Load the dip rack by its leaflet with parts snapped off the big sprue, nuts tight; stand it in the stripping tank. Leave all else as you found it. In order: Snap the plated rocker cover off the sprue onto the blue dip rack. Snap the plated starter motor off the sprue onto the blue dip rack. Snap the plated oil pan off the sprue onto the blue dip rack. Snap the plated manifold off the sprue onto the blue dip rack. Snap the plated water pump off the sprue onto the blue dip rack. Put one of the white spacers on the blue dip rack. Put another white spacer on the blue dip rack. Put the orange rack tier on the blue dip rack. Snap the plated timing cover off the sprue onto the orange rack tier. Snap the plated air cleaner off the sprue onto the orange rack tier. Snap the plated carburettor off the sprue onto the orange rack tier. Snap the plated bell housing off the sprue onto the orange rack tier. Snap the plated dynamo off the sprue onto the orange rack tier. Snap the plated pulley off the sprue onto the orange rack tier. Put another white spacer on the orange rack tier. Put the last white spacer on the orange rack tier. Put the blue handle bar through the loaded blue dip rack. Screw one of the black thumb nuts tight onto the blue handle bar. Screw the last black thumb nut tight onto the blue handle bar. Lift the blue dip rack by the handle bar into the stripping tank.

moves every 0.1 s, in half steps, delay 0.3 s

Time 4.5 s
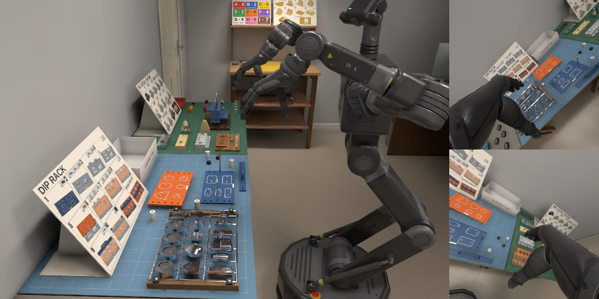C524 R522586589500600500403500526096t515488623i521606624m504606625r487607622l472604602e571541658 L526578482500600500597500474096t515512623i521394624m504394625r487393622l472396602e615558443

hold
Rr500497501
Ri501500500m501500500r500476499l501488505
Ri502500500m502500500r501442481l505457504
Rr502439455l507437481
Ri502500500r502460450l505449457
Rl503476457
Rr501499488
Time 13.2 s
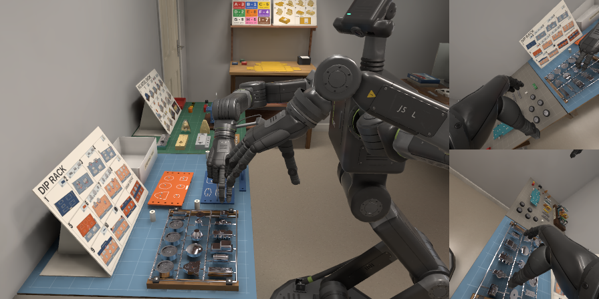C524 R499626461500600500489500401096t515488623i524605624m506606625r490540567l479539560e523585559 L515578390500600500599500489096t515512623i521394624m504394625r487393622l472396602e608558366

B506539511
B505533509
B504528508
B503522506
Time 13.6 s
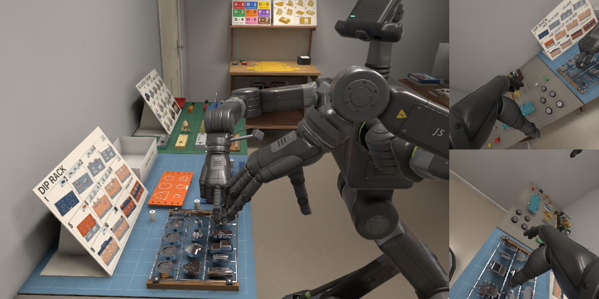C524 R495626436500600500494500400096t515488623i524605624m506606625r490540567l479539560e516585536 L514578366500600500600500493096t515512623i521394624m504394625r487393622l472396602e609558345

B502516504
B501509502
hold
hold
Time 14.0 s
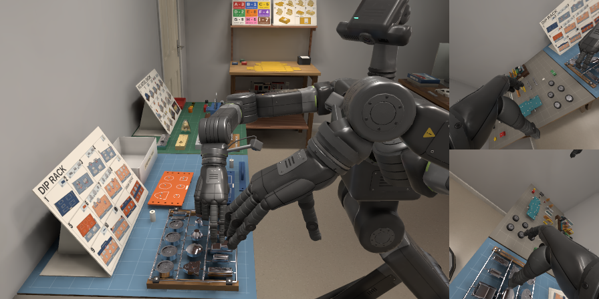C524 R494626422500600500496500400096t515488623i524605624m506606625r490540567l479539560e512585522 L514578351500600500600500496096t515512623i521394624m504394625r487393622l472396602e609558334

hold
R500500500
hold
hold
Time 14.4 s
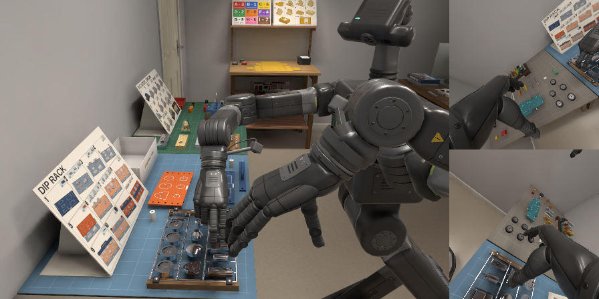C524 R494626419500600500496500400096t515488623i524605624m506606625r490540567l479539560e511585519 L515578349500600500600500496096t515512623i521394624m504394625r487393622l472396602e609558331

hold
hold
hold
E488500
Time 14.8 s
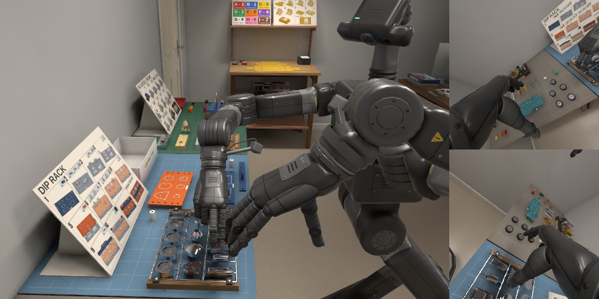C524 R494626419500600500496500400096t515488623i524605624m506606625r490540567l479539560e511585519 L515578349500600500600500496096t515512623i521394624m504394625r487393622l472396602e610558331

E462500
E428500
E395500
E371500
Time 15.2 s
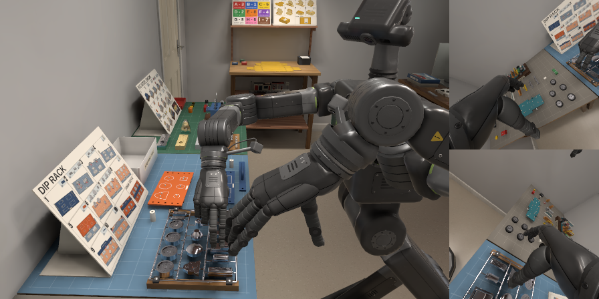C524 R494626419500600500496500400096t515488623i524605624m506606625r490540567l479539560e511585519 L515578349500600500600500496096t515512623i521394624m504394625r487393622l472396602e610558331

E360500
E363500
L500498502 E381500
E410500
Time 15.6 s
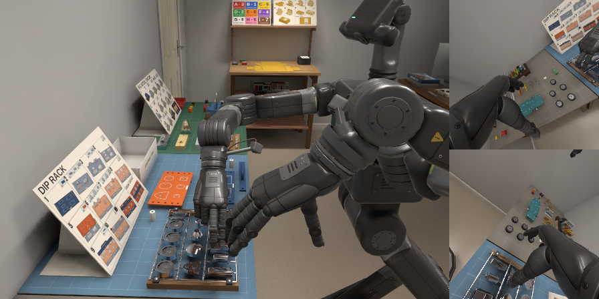C524 R494626419500600500496500400096t515488623i524605624m506606625r490540567l479539560e511585519 L515578349500600500600500496096t515512623i521394624m504394625r487393622l472396602e610558331

E446500
hold
hold
hold
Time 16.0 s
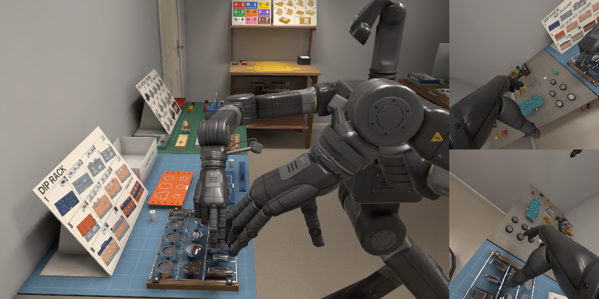C524 R494626419500600500496500400096t515488623i524605624m506606625r490540567l479539560e511585519 L515578349500600500600500496096t515512623i521394624m504394625r487393622l472396602e610558331

hold
hold
hold
R501502502t500503501i500494501m500497500
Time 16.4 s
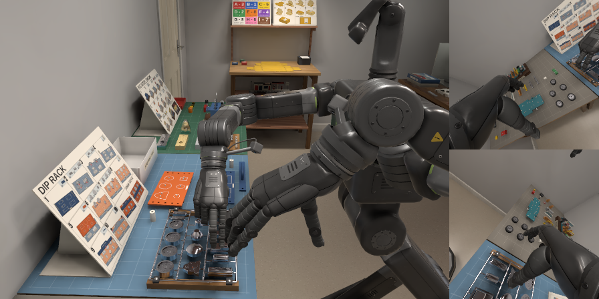C524 R494626419500600500496500400096t515488623i524605624m506606625r490540567l479539560e511585519 L515578349500600500600500496096t515512623i521394624m504394625r487393622l472396602e610558331

R501506502t500508501i500488501m500491500
R502510504t500512501i500486501m500488500
R500512504t500511501i500488500m500488500
R500514504t500511500i500489500m500488500
R500516504t500512500i500489500m500488500
R500520504t500511500i500489500m500488500
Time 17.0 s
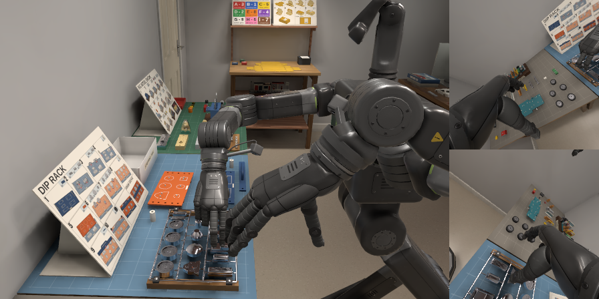C524 R494627419500600500496500400082t515497624i524592626m506596625r490540567l479539560e511586519 L515578349500600500600500496096t515512623i521394624m504394625r487393622l472396602e610558331

R500522504t500511500i500488500m500488500
R500524504t500510500i500488500m501488500
R501526506t500510500i500494500m501488500
R501530506t500510500i500496500m500495500
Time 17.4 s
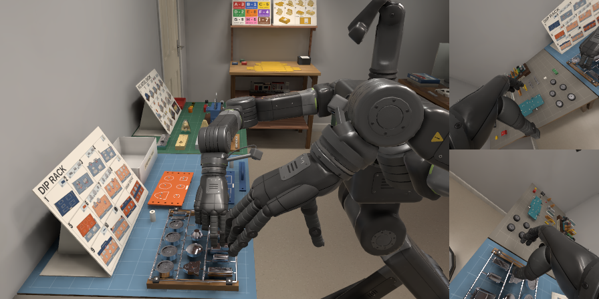C524 R494631420500600500496500400055t515511625i524579626m506582625r490540567l479539560e512588519 L515578349500600500600500496096t515512623i521394624m504394625r487393622l472396602e610558331

R501530506t500499500m500499500
R501530506t500507499i499494499m500495499r500500498l500500499
R501530506t500502500i500499500m500498500r500500499l501500500
R503532505t500508499i500497499m500497499
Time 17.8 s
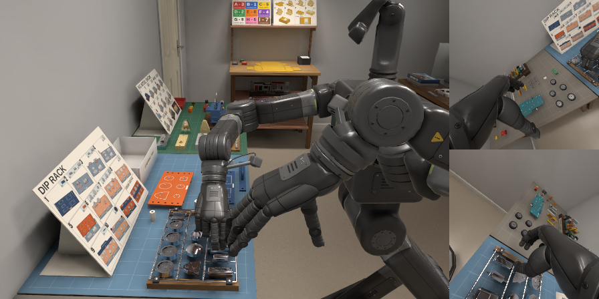C524 R494637420500600500496500400033t515522625i524570626m506570625r490540567l479539560e512591520 L515578349500600500600500496096t515512623i521394624m504394625r487393622l472396602e610558331

R502530504t500501500i500502500m500501500r500500501
R503530505
R501530506
R501528506e502508499
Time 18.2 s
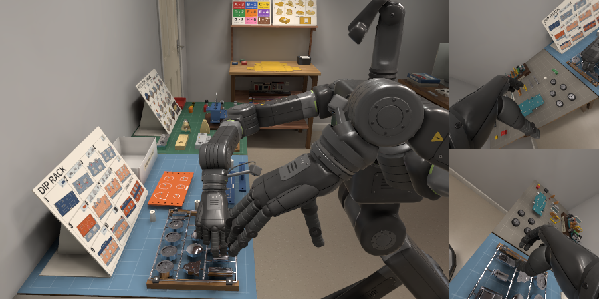C524 R494642421500600500496500400027t515525624i524567625m506568625r490540566l479539559e513595521 L515578349500600500600500496096t515512623i521394624m504394625r487393622l472396602e610558331

R500524504
R502522504
R502520504
R500518504
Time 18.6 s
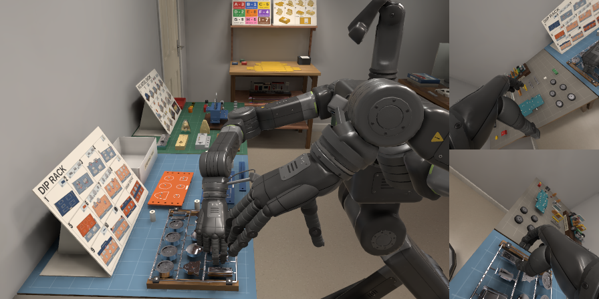C524 R494649422500600500496500400028t515526624i523568625m507568625r490540566l479539560e514598521 L515578349500600500600500496096t515512623i521394624m504394625r487393622l472396602e610558331

R500516504
R500512504
R502510504
R499508503
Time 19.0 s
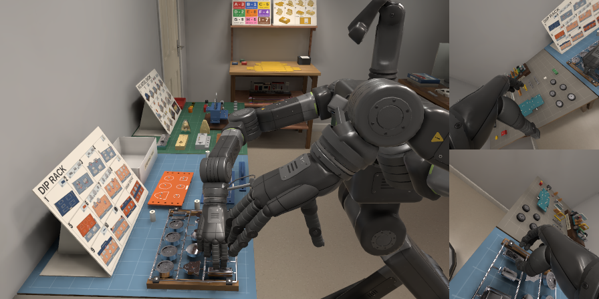C524 R494653422500600500496500400028t515526624i523568625m507568625r490540566l479539560e514600521 L515578349500600500600500496096t515512623i521394624m504394625r487393622l472396602e610558331

R501506502
R501502502
R501500502
hold
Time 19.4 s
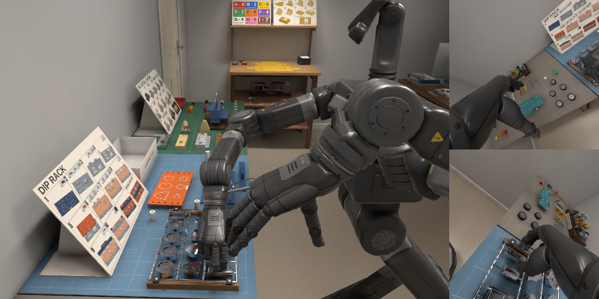C524 R494655422500600500496500400028t515526624i523568625m507568625r490540566l479539560e515601521 L515578349500600500600500496096t515512623i521394624m504394625r487393622l472396602e610558331

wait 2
R501512502
R501526502
R501536502
R501530502
